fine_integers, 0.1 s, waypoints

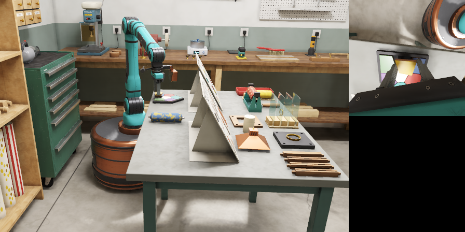R 418 -372 51, 0 1 -100, -63 78 1, 51. Base. Camera 1163 -2083 600, -32 88 -36, 94 35 2
41771,-37212,5066,-10444,29587,155,5149,0,0,0

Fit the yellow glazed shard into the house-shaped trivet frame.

41936,-38219,4466,-10304,29676,26,3946,2,-1,-2
